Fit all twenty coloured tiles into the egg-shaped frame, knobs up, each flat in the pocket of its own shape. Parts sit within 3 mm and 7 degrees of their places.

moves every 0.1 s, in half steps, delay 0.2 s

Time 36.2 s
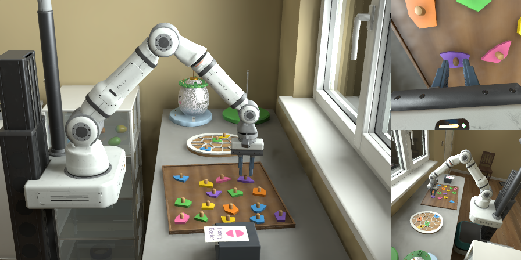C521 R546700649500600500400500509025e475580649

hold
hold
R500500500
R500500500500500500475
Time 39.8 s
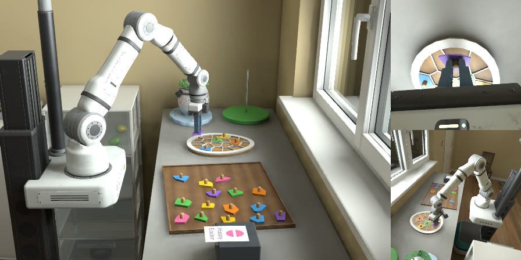C521 R504693743501600500535500594011e452576693

hold
R500508500
R500518500
R500524500
R500524500
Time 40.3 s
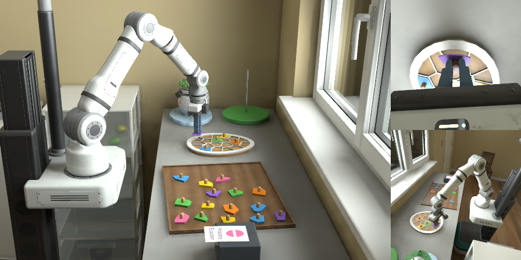C521 R504694744501600500535499594011e452577693

R500520498
R500516500
R500512500
R498510500
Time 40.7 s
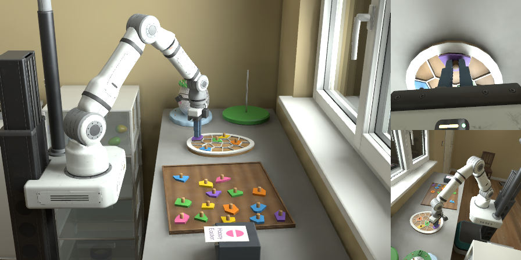C521 R504699744501600500535499594011e454579695

hold
hold
hold
R500500500500500500514
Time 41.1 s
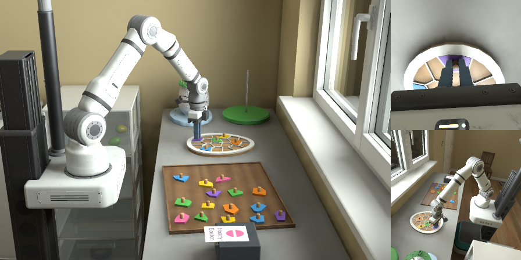C521 R504701744501600500535499594011e454580696

hold
hold
hold
hold
hold
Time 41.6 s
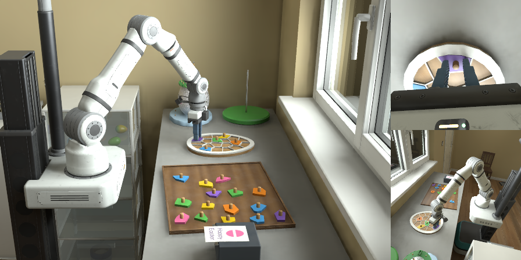C521 R504702744501600500535499594025e454580696

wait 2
R500484498
R499470492
R495458465
R491456435
R487464405
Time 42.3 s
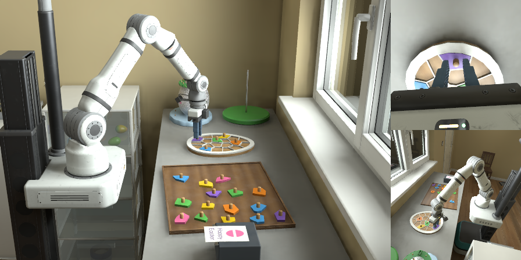C521 R504698743501600500535499594025e453578695

R483476386
R481488378
R482494376
R481498378
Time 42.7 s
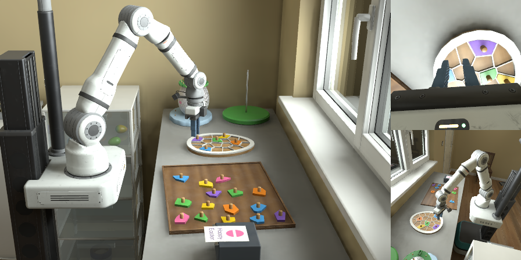C521 R501691725501600501535499594025e448569682

R481500378
R481500378
R482500376
R482500376498502502500
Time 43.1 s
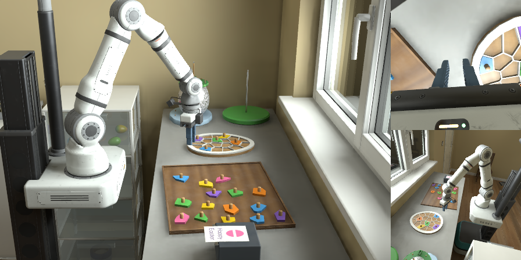C521 R496691700501600501535499594025e443562669

R481502378
R483506386
R486510395
R489516411
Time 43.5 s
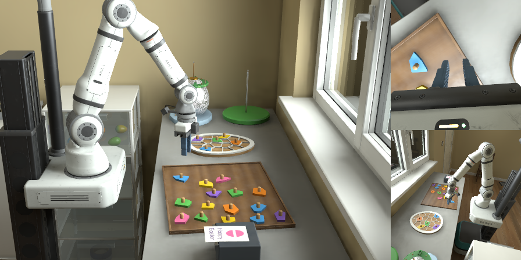C521 R492691674500600501536499593025e438558657

R491518431
R493518455
R498516474
R499510488
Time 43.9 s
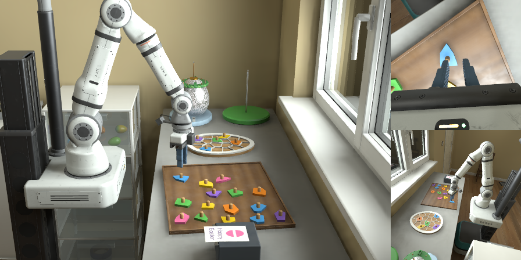C521 R489694655500600500536500593025e438558650

hold
hold
R500508500
R500518500
